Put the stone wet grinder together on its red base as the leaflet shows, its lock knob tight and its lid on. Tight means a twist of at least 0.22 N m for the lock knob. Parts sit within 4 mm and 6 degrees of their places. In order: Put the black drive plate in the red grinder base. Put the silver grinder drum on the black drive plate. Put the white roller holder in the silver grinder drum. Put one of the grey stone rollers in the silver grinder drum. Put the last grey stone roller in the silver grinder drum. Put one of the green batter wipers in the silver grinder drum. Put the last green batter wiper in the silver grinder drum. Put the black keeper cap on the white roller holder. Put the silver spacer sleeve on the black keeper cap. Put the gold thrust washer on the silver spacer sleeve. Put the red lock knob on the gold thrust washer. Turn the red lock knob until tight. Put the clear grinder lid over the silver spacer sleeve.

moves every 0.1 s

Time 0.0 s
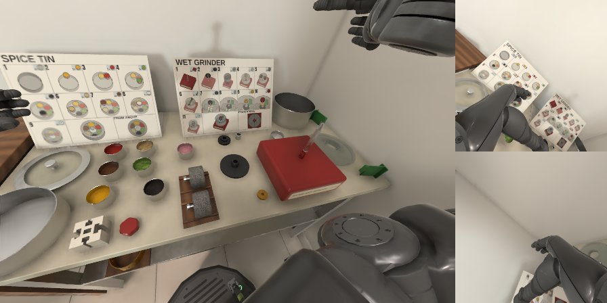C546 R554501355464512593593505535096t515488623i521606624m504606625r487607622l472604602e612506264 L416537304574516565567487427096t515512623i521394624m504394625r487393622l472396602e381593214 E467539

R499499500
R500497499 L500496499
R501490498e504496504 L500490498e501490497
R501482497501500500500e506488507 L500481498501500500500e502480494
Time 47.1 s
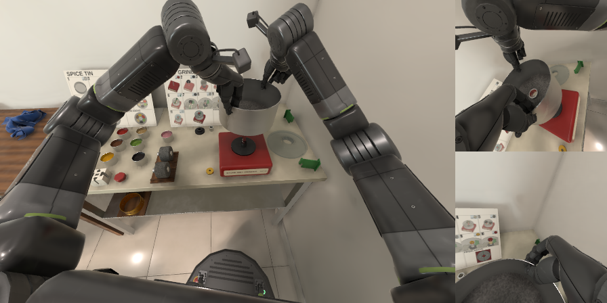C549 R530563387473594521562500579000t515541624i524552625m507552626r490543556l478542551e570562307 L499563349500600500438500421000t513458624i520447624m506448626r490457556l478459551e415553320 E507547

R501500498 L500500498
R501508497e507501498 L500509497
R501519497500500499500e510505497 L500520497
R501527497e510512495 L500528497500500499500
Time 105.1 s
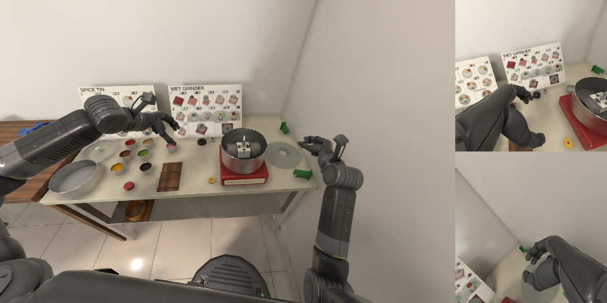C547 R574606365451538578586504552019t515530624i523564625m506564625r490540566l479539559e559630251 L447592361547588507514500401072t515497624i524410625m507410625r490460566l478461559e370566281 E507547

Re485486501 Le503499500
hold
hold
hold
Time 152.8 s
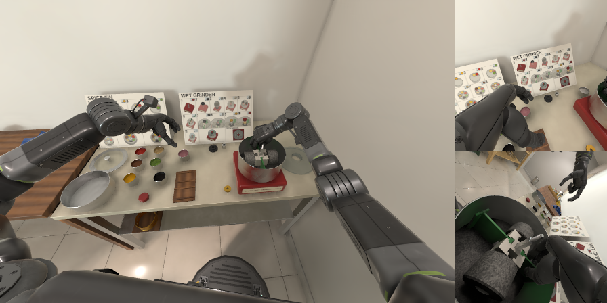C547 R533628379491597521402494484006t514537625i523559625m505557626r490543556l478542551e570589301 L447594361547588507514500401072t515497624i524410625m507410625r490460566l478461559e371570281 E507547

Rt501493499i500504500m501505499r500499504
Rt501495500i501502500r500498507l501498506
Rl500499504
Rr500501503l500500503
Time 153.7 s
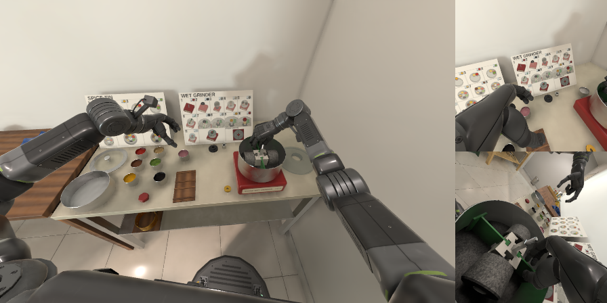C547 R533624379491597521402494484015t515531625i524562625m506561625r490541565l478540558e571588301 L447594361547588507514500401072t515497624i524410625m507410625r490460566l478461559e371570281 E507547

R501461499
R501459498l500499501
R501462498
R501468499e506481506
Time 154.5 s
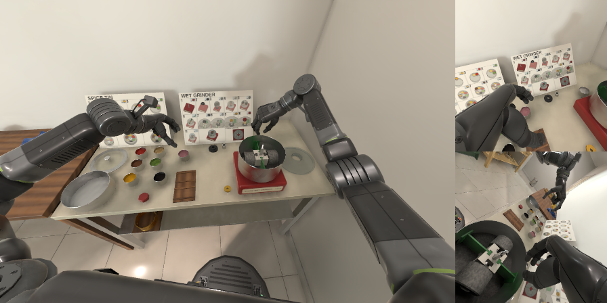C547 R533603379491597521401494484015t515531625i524562625m506561625r490540566l478539560e574579305 L447594361547588507514500401072t515497624i524410625m507410625r490460566l478461559e371570281 E507547

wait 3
Li500499500
Lt500504500i498495500m499513497
Lt500509500i495490500m498534482
Lt500513499i493488499m499541463
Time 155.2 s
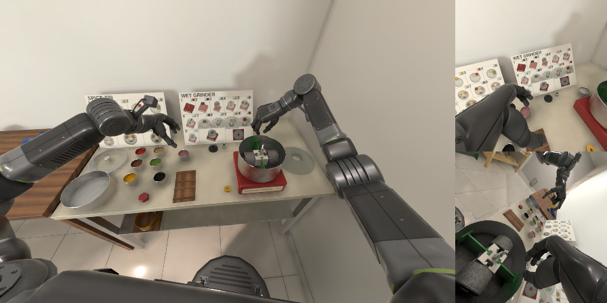C547 R533602379491597521402494484015t515531625i524562625m506561625r490540566l478539560e574579305 L447594361547588507514500401071t515501624i522404626m506425621r490460566l478461559e371570281 E507547

Lt500512499i494490498m501531454
hold
Lm501504485
Lm500501496
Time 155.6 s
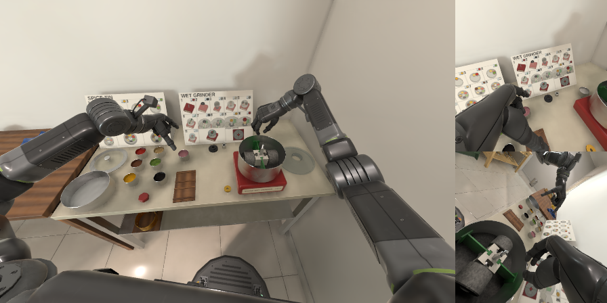C547 R533602379491597521402494484015t515531625i524562625m506561625r490540566l478539560e574579305 L447594361547588507514500401072t515512623i516395624m506456576r490460566l478461559e371570281 E507547

hold
hold
R507500500499506500500t500497499i500504500m501504500 L504501504500498500500t500491502i499510502
R514501501497513500500t500491499i500509500m501510500 L506504509500497500500t500485502i499516502
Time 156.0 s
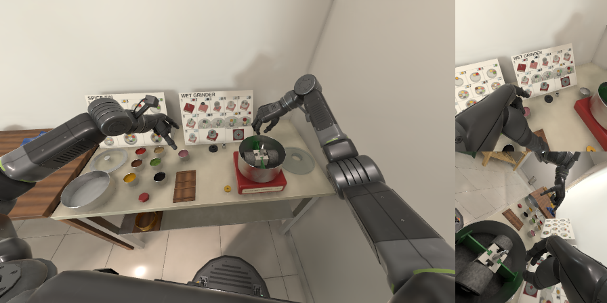C547 R534603379492598520401494489019t515530624i524564625m506563625r490540566l478539560e575579305 L448595362547588507515500401065t515508624i515400625m506456575r490460566l478461559e371570281 E507547

R522502503495521500500t500486500i500514500m500515501 L509506512500496500500t500484501i500515501
R527503505493526500500t500482500i500517500m500517500 L510507514500495500500t500495501i500505501
R529503505493529501500t500482500i500518500m500518500 L512509517501493499500t500483500i501517500m500500497r500500498l501500498
R530504505493530501500t500483500i500517500m500516500 L513511520501492499500t500498500i500502500m500500499r500500501l501500500
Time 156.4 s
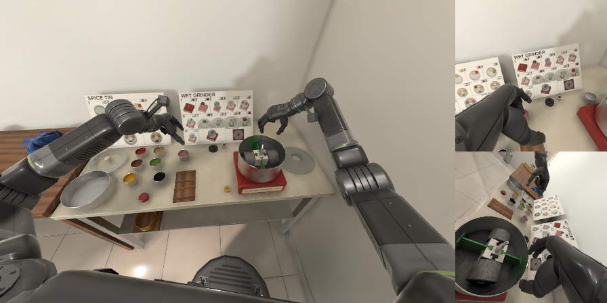C547 R545604381497599513403494525060t515510624i524584626m507584625r490540566l478539560e580583301 L451598369547588511523500403040t515492626i515417626m506456573r490460565l479461558e376575287 E507547

R530504504493530502500 L514513522501491499500t500491500i500508500r500500499
R530503505493530502500 L514514523500491499500t500505499i500492499m500500502r500500501l500500501
R531504505494530503500 L514515523500491499500m500500501
R531504505494530504500 L515516523501491500500t500505499
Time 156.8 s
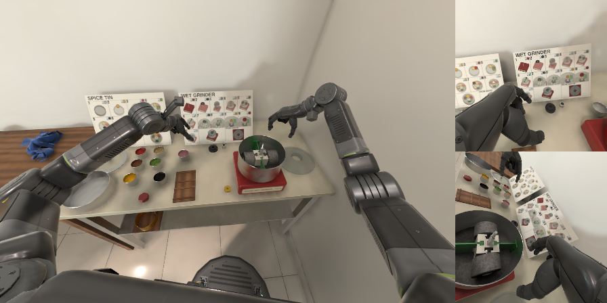C547 R556606383497600504422495562076t515501624i524592626m506592626r490540566l478539560e585586297 L457604378547587517534500406044t515493625i515412625m506456574r490460566l479461559e384581294 E507547

R531504504494530504500 L515518523501490500500
R530503504495530505500 L514519522501490499500
R530505504496530505500 L513519521501490499500
R529506504496530506500 L513520520501491499500
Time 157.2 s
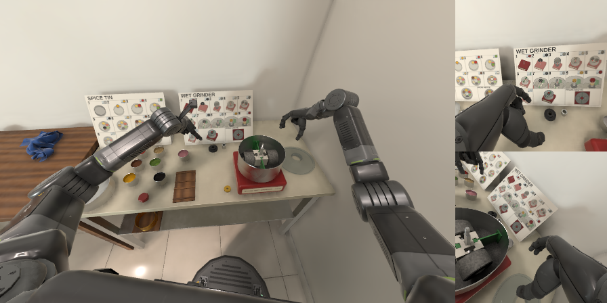C547 R568608385491600500454496589076t515501624i524592626m506592626r490540566l478539560e590589293 L462612388545586523546500411046t515495624i515411625m506456574r490460566l479461559e394587301 E507547

R528507503496530506500 L513521520501490499500e525510513
R526510503497530507500 L512522519501490499500
R523513502498530507500 L511523519501490500500
R521515502499530507500 L511524517501490500500
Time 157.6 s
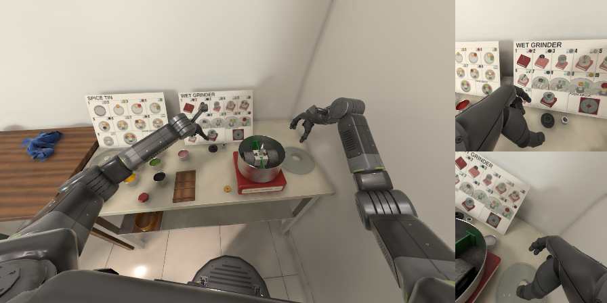C547 R578613386481598501494497600076t515501624i524592626m506592626r490540566l478539560e592593289 L466622396542586530558500418046t515495624i515411625m506456574r490460566l479461559e403591305 E507547

R519517501499530507500 L510525516501490499500
R517519501500530507500 L510525515501491499500
R515522500501530507500 L509527515501491499500
R512525500502530506500 L508528513501491499500
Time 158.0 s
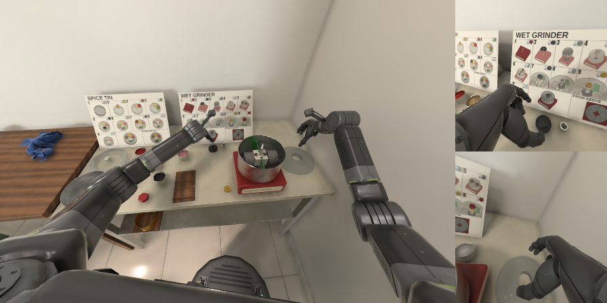C547 R584621387474596511534499594076t515501624i524592626m506592626r490540566l478539560e591599285 L470632403539585535567500426046t515495624i515411625m506456574r490460566l479461559e414596308 E507547

R511527499503531506500 L507528511501491500500
R509527499503531506500 L507527510501491500500e527505505
R509527499504530506500 L506525509501492500500
R509528499504530506500 L505522509501492499500
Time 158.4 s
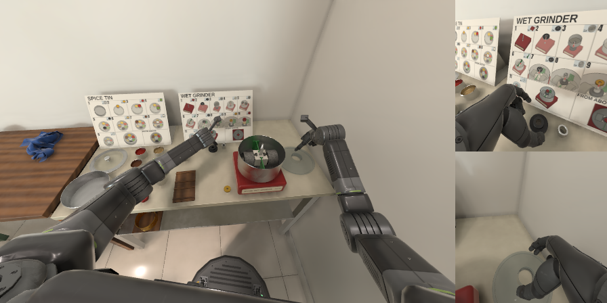C547 R588633388474593527570499572076t515501625i524592626m506592626r490540566l478539560e586607280 L473644407535585540575500434046t515495624i515411625m506456574r490460566l479461559e424599309 E507547

R509528499505529505500 L504519507501494499500
R507524499505527504500 L503515505501495500500
R505519499504521503500 L502511503501496500500
R503513499503516502500 L502508502501497500500
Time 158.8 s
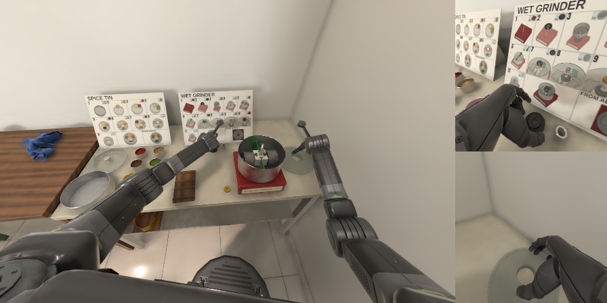C547 R591641388479590539588501547076t515501625i524592626m506592626r490540566l478539560e578612279 L474649410533584543579500439046t515495624i515411625m506456574r490460566l479461559e432600310 E507547

R502506499 L501505501
L500501500500499500500
L499499499
hold
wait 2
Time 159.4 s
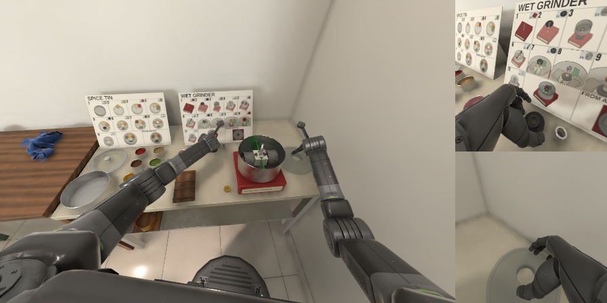C547 R592643388481589542591500541076t515501625i524592626m506592626r490540566l478539560e576613279 L474651410532584544580500441046t515495624i515411625m506456574r490460566l479461559e434600310 E507547

hold
R498498500 L498498499
hold
hold
R499499499500501500500
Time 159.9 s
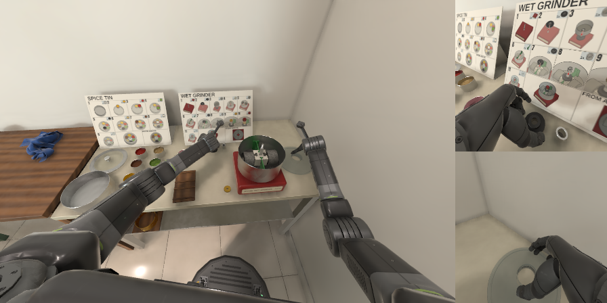C547 R591643389481589542591500541076t515501625i524592626m506592626r490540566l478539560e576613279 L474651410532584544580500441046t515495624i515411625m506456574r490460566l479461559e433600310 E507547

hold
hold
R500498499 L500506499
L500513499
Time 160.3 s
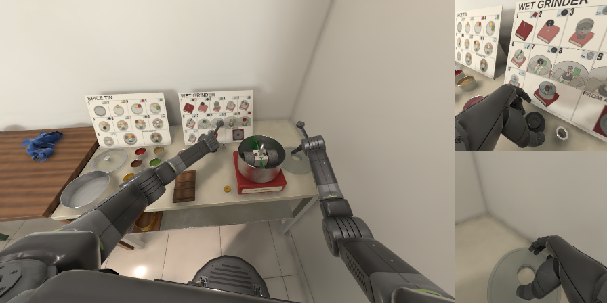C547 R591643389481589542592500540076t515501625i524592626m506592626r490540566l478539560e576613280 L474652410532584544580500441046t515495624i515411625m506456574r490460566l479461559e434600310 E507547

L500519499
L499520499
L500517498
L500512498
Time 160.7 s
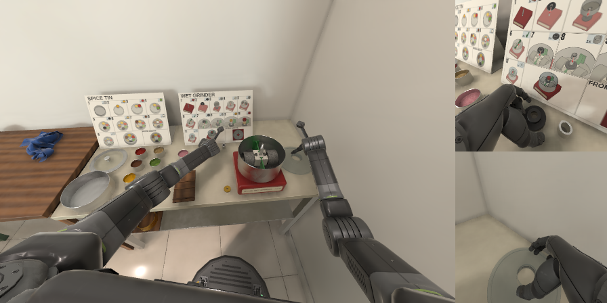C547 R591643389481589542592501540076t515501625i524592626m506592626r490540566l478539560e576613280 L474660410532584544580500441046t515495624i515411625m506456574r490460566l479461559e437602309 E507547

L500505499
hold
L499499499
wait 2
Lt500494500i500506500
hold
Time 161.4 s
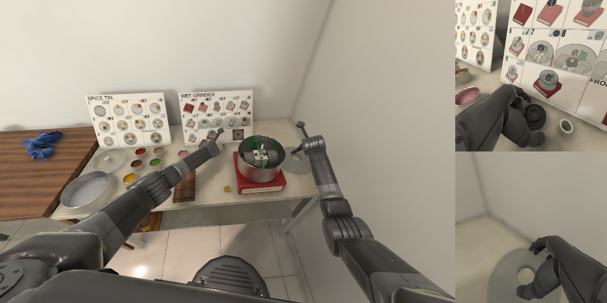C547 R591643389481589542592501540076t515501625i524592626m506592626r490540566l478539560e576613280 L474661410532584544580500441045t515494624i515412625m506456574r490460566l479461559e438602309 E507547

Lt500494500i500506500
Lt500495500i500505500
Lt499496500i499505500
Lt499496500i499505500
Lt499501500i500500501
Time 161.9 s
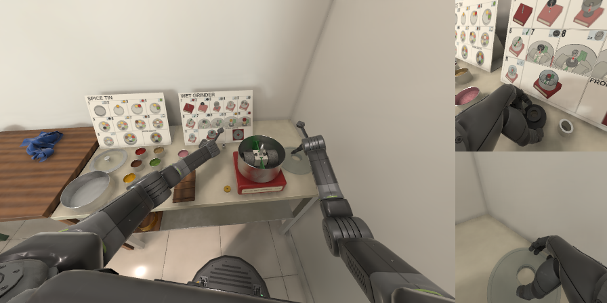C547 R591643389481589542592501540076t515501625i524592626m506592626r490540566l478539560e576613280 L474661410532584544580500441035t516488624i515420625m506456574r490460566l479461559e438602309 E507547

Lt500495500i501506500m500500499r500500499
Lt501488499i502512499m500500497r500500497l500500498
Lt501482498i502518497l501500497
L500493499t501482498m500500497r500500497
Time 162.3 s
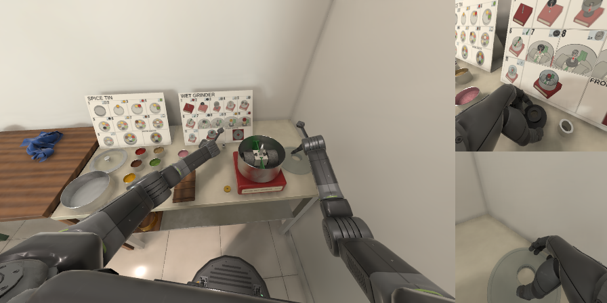C547 R591643389481589542592501540076t515501625i524592626m506592626r490540566l478539560e576613280 L474661410532584544580500441032t516487624i516423626m506456572r490460563l479461557e438602309 E507547

L500482499t501480497i501518496m500500497r500500497l501499497
L501466498500502500500m500500497r500500497e483493504
L503453496500506500500i501518497m500500497r500500497l500500498e475490505
L505444494500509500500m500500497r500500497l500500498e473487505
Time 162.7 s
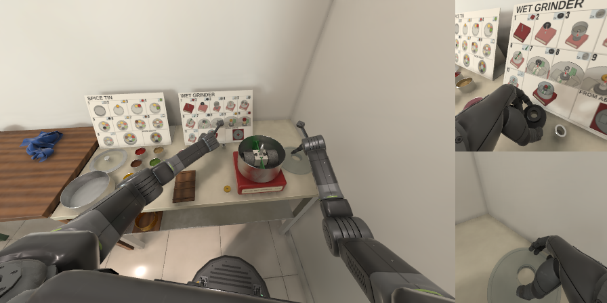C547 R591643389481589542592501540076t515501625i524592626m506592626r490540566l478539560e576613279 L475647409534584542578500437032t515486624i515423625m506456568r490460560l479460554e432600309 E507547

L508441493500511500500e476485505
L510439492500512499500m500500497r500499497l500499498e479483507
L510439491500513500500e481482508
L513440489500513500500e485481508
